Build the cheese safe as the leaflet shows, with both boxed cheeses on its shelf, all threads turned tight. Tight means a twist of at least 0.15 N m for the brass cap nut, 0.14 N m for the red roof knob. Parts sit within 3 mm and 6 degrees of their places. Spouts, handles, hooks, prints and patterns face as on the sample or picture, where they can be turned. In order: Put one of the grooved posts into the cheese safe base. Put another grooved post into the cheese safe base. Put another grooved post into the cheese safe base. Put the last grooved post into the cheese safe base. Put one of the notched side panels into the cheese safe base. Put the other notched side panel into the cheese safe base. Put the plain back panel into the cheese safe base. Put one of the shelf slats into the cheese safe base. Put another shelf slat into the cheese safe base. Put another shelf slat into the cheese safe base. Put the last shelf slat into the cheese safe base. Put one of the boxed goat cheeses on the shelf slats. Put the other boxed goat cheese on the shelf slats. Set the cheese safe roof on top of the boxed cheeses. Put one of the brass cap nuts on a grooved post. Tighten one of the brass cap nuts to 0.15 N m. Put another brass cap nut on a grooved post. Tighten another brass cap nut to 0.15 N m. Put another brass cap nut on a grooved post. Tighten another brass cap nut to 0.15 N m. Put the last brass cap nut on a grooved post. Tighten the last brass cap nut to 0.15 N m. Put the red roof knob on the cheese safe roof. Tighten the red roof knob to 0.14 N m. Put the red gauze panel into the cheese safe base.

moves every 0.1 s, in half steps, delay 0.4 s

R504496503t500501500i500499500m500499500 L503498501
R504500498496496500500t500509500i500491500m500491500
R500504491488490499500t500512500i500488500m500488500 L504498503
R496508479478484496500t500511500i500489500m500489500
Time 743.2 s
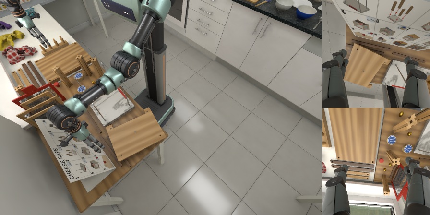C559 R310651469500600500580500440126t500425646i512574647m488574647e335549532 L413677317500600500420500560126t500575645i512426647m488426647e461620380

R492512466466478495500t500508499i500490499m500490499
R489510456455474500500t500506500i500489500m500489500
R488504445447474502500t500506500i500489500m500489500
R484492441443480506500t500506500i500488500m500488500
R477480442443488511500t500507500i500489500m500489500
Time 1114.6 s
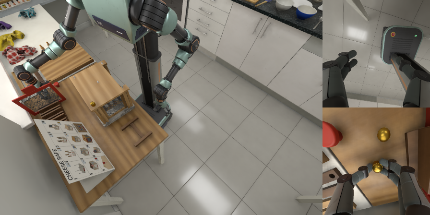C559 R292728417500600500539500408013t500485645i512515646m488515646e351651467 L497750397500600500419500558090t500554645i512447647m488447647e538645447

R492426506500480500500
R488414506500474500500t500510496i500492497
R483408506500472500500m500492497
R480406505500472500500
R479408506500472500500
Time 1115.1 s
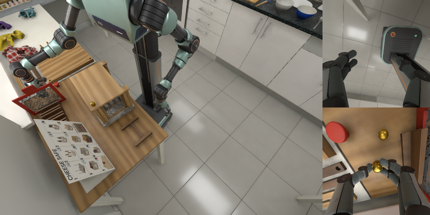C559 R291719417500600500544500410014t500484645i512515646m488515646e350651469 L497750397500600500419500558090t500554645i512447647m488447647e538645447

R480414505500474500500
R483426506500478500500
R489444505500484500500
R493462504502488499500
R496480502
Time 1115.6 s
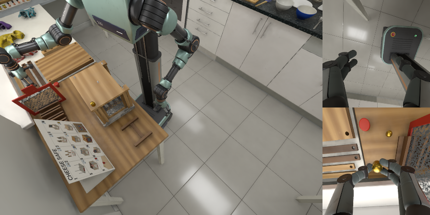C559 R285695419499600499566500425014t500484645i512515646m488515646e344647473 L497750397500600500419500558090t500554645i512447647m488447647e538645447

R501492502
hold
hold
hold
hold
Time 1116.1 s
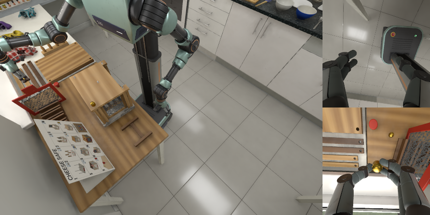C559 R283684420500600500574500433014t500484645i512515646m488515646e340642473 L497750397500600500419500558090t500554645i512447647m488447647e538645447

R503490501e500492500 L503490501e500492500
R503474501e500476500 L501476502e500478500
R503458501e498462501 L501462502e500464500
R501448502e498456501 L503452501e503456501
R501448502e497456499 L503450501e504456500
R503452501e498458501 L500452500e502458499
R503458501e500460500 L500460500e499460498
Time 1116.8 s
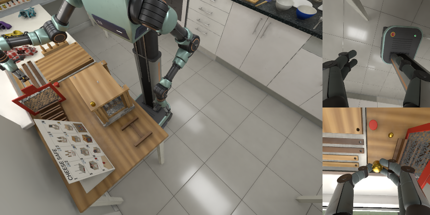C559 R283682420500600500574500433014t500484645i512515646m488515646e340640473 L497747397500600500419500558090t500554645i512447647m488447647e538642447

R503460501e500460500 L502462499e497460499
R503456501e500458500 L503458501e500458500
R503456501e500458500 L503458501e500458500
R503462501e501460502 L502466504e496462500
R503478501e503470501 L501480502e493474499
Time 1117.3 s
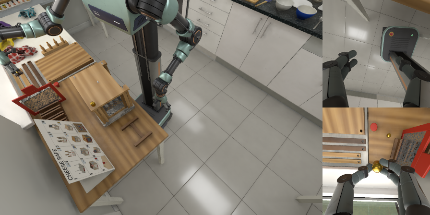C559 R283669420500600500574500433014t500484645i512515646m488515646e339628473 L497735397500600500419500558090t500554645i512447647m488447647e538631447

hold
hold
hold
hold
hold
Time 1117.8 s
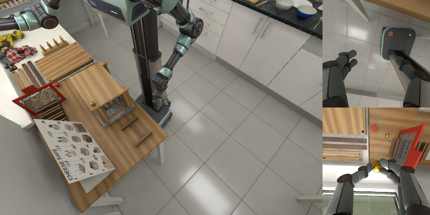C559 R283660420500600500574500433014t500484645i512515646m488515646e340618473 L497725397500600500419500558090t500554645i512447647m488447647e538620447

B498500503
B490502510
B479503521
B469504532
B459505542
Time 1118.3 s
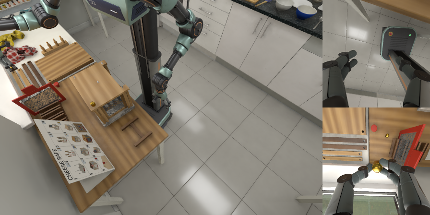C559 R283660420500600500574500433014t500484645i512515646m488515646e340618473 L497725397500600500419500558090t500554645i512447647m488447647e537620447

B450507551
B444507557
B439507564
B437507566
B436507568
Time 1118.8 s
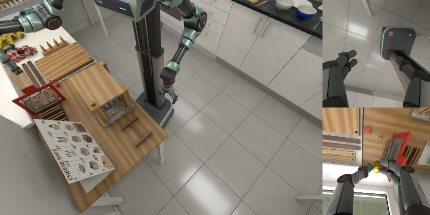C559 R296660413500600500580500440014t500484645i512515646m488515646e348618473 L511725411500600501414500550090t500554645i512447647m488447647e548620465

B434506569
B438506565
B440506563
B445506558
R498498501 B454506548
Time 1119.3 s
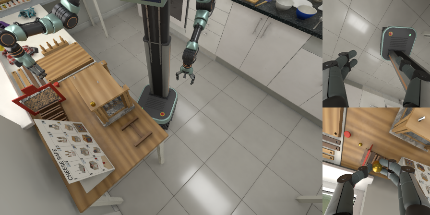C559 R335660402500600500592500461014t500484645i512515646m488515646e370618472 L544725452500600501404500528090t500554645i512447647m488447647e566620513

B462505540
B472504529
B482503519
hold
hold
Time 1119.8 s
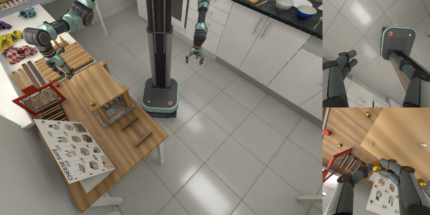C559 R371659402500600500599500483014t500484645i512515646m488515646e390618477 L564725498500600500400500506090t500554645i512447647m488447647e571620561

hold
hold
hold
hold
R516496505500492500500
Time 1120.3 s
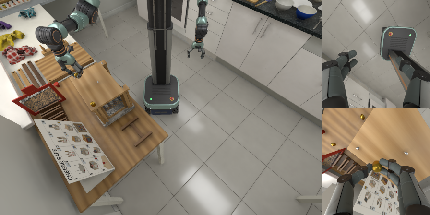C559 R381659403500600500599500489014t500484645i512515646m488515646e395618479 L567725510500600500400500500090t500554645i512447647m488447647e571620574

R533502499500482500500
R552504492500470500500
R572508491500460500500
R587508490500452500500
R594508491500448500500
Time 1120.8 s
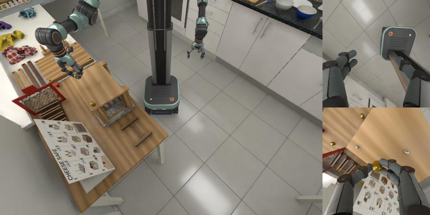C559 R382660402500600500600500491014t500484645i512515646m488515646e396618479 L567725510500600500400500500090t500554645i512447647m488447647e571620574

R598506491500444500500
R597508492500444500500
R594508491500446500500
R596510490500446500500
R593510489499446498500
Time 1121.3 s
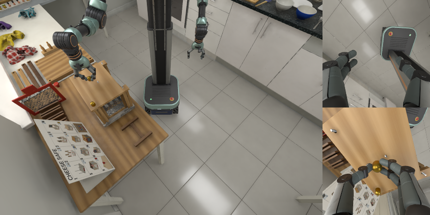C559 R401663399500600500596500529014t500484645i512515646m488515646e409624476 L567725509500600500400500500090t500554645i512447647m488447647e571620574

R593508489499446498500
R585508491498450501500
R572506493498458501500
R554504495500470500500
R533500499500480500500
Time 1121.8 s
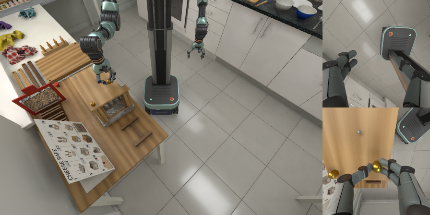C559 R427666396500600500568500574014t500484645i512515646m488515646e429626473 L567725510500600500400500500090t500554645i512447647m488447647e571620574

R514500502
R503500501499498498500
R499498503
hold
R497498504500500500500
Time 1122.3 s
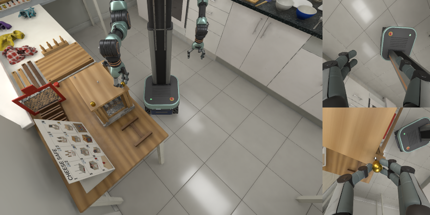C559 R445668393500600500538500593014t500484645i512515646m488515646e443625471 L567725510500600500400500500090t500554645i512447647m488447647e571620574

R493502504
R486504503
R482506505
R482504505
hold
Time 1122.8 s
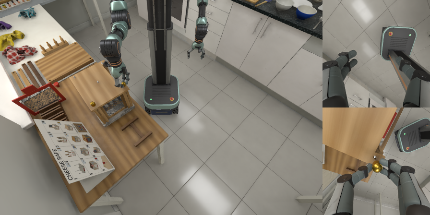C559 R446668393500600500537500593014t500484645i512515646m488515646e443625471 L567725510500600500400500500090t500554645i512447647m488447647e571620574

R496498502
hold
hold
hold
hold
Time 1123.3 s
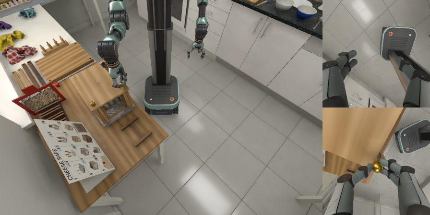C559 R442669394500600500537500593014t500484645i512515646m488515646e440626472 L567725510500600500400500500090t500554645i512447647m488447647e571620574

R498498501
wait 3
R499500503
R501504502
R501508502501498502500
R501508502
R499508503500500500500
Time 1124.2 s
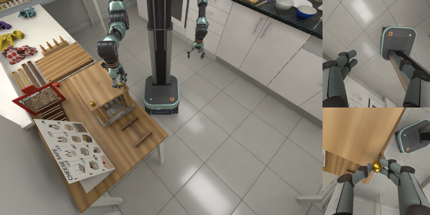C559 R442669394500600500537500593014t500484645i512515646m488515646e440626472 L567725510500600500400500500090t500554645i512447647m488447647e571620574

R499508503
R499506503
hold
R498498501
hold
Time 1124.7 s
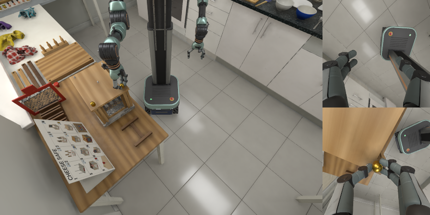C559 R442672393500600500536500593014t500484645i512515646m488515646e441626472 L567725510500600500400500500090t500554645i512447647m488447647e571620574

hold
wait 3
R496498502500546500500
R496498502500590500500
R496498502498606501500
R497498504498606501500
